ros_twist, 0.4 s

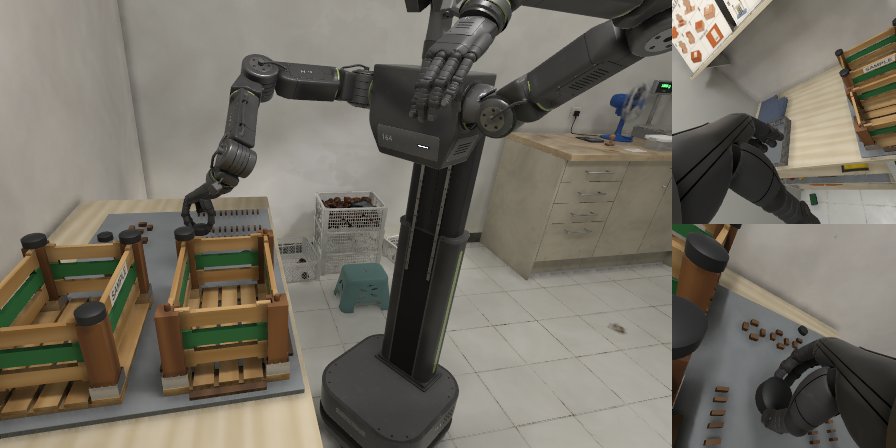R 597 -235 153, 1 0 -100, 48 -88 1, 34, tips 13 16 104, 21 62 106, 6 63 105, -8 34 48, -18 34 44. L 491 288 499, 0 0 -100, -100 0 0, 81, tips 13 10 103, 18 -89 104, 3 -90 105, -11 -90 102, -24 -88 86. Base. Camera 978 571 570, -66 -62 -42, -71 71 7

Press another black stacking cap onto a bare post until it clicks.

right_twist: {linear: {x: -0.077, y: 0.187, z: 0.096}, angular: {x: 0.00, y: 0.00, z: 0.00}}
right_gripper: {position: 0.019}
right_thumb: {thumb_x: 0.000, thumb_y: 0.000, thumb_z: 0.000}
right_index: {index_x: 0.000, index_y: 0.000, index_z: 0.000}
right_middle: {middle_x: 0.000, middle_y: 0.000, middle_z: 0.000}
right_ring: {ring_x: -0.002, ring_y: 0.002, ring_z: -0.002}
right_little: {little_x: 0.000, little_y: 0.000, little_z: 0.000}
left_twist: {linear: {x: 0.000, y: 0.002, z: 0.000}, angular: {x: 0.00, y: 0.00, z: 0.00}}
left_gripper: {position: 0.081}
left_thumb: {thumb_x: 0.000, thumb_y: 0.000, thumb_z: 0.000}
left_index: {index_x: 0.000, index_y: 0.000, index_z: 0.000}
left_middle: {middle_x: 0.000, middle_y: 0.000, middle_z: 0.000}
left_ring: {ring_x: 0.000, ring_y: 0.000, ring_z: 0.000}
left_little: {little_x: 0.000, little_y: 0.000, little_z: 0.000}
cmd_vel: {linear: {x: 0.000, y: 0.000}, angular: {z: 0.000}}
